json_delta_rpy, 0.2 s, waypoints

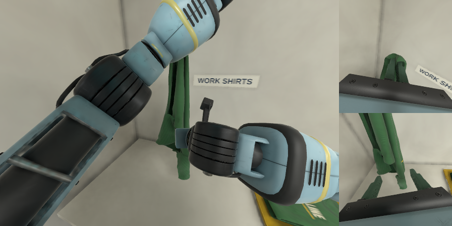R 453 62 479, 87 27 -42, 30 -95 1, 77. L 609 139 834, 82 57 -8, 57 -82 0, 6. Base. Head 17 20. Camera 102 28 682, 90 28 -34, 30 -96 0

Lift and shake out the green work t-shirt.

{"right": {"position": {"x": 0.7, "y": 1.2, "z": 0.0}, "grip": 0.60}, "left": {"position": {"x": -0.2, "y": -0.1, "z": 0.3}, "rotation": {"roll": 0.0, "pitch": -0.1, "yaw": 0.0}, "grip": 0.07}}
